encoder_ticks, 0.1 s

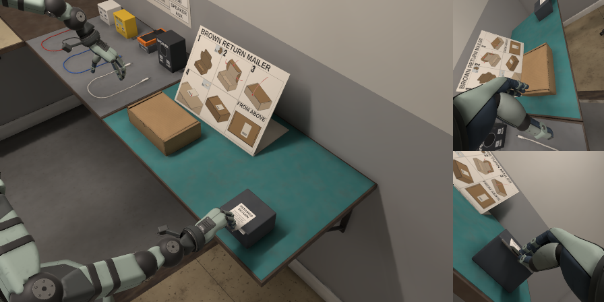R joints 161 110 -6 92 -12 -1 -111, 524 -491 951, 65 0 -76, 76 1 65, 0, tips 13 32 104, 19 42 106, 3 43 105, -11 40 103. L joints 126 31 39 90 28 -24 -72, 562 170 1056, -10 11 -99, -64 75 15, 81, tips 12 10 103, 18 -89 104, 3 -90 105, -11 -90 102. Torso joints 815. Base. Camera 109 -967 1868, 46 53 -72, 76 -65 1
3877,3300,1981,3089,1908,2034,790,0,13,32,104,19,42,106,3,43,105,-11,40,103,3478,2403,2496,3073,2369,1774,1234,81,12,10,103,18,-89,104,3,-90,105,-11,-90,102,815,0,0,2048

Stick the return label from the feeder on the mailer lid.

3783,3260,2049,3127,1885,2047,832,0,13,41,102,18,36,103,3,40,104,-11,39,102,3478,2404,2495,3074,2368,1775,1234,81,12,10,103,18,-88,105,4,-90,105,-11,-90,102,816,0,0,2048
